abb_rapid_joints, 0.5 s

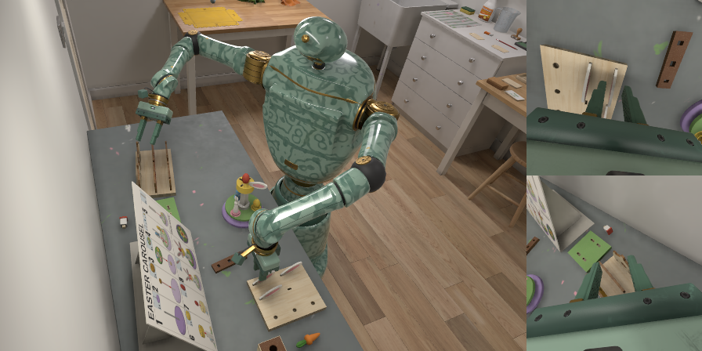R joints 112 94 -109 122 -116 42 5, 506 -391 188, 72 26 -65, 33 -94 -1, 43. L joints 107 21 -121 62 -92 82 -18, 616 191 80, -1 -1 -100, -50 -87 1, 27. Torso joints 281. Base. Camera 1162 489 1023, -63 -38 -68, -59 80 10
T_ROB_R: MoveAbsJ [112.2,93.8,-109.1,121.9,-116.3,41.6,4.7], vmax, fine, tool0;
T_ROB_R: g_MoveTo 42.6;
T_ROB_L: MoveAbsJ [107.4,20.8,-121.3,62.5,-91.9,81.7,-17.7], vmax, fine, tool0;
T_ROB_L: g_MoveTo 27.0;
Set_torso [280.5];
Set_base [0.0,0.0,0.0];

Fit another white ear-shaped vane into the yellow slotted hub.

T_ROB_L: MoveAbsJ [104.9,20.3,-121.5,61.9,-93.0,79.0,-16.0], vmax, fine, tool0;
Set_base [-0.1,-0.1,0.0];
